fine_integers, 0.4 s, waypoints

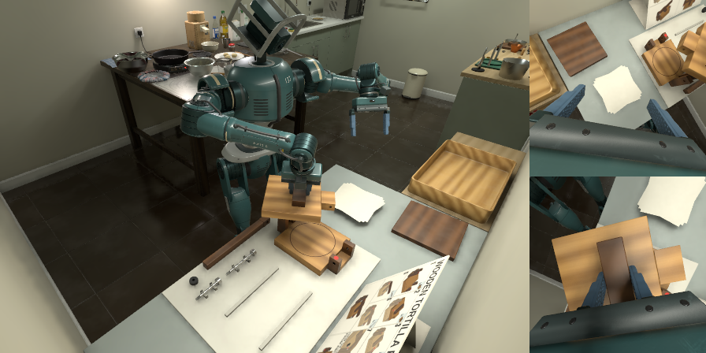R 488 -140 224, -27 22 -94, 64 77 0, 40. L 426 213 302, 45 -21 -86, -43 -90 0, 110. Base. Camera 1067 -632 824, -68 43 -59, 53 85 1
48808,-13995,22364,-9513,-26366,-1726,3973,42605,21293,30177,28586,-6484,7707,11000,0,0,0

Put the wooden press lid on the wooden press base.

53459,-10900,17278,-15275,-23790,-2708,2986,42567,21323,30234,28578,-6480,7719,11000,7,13,1
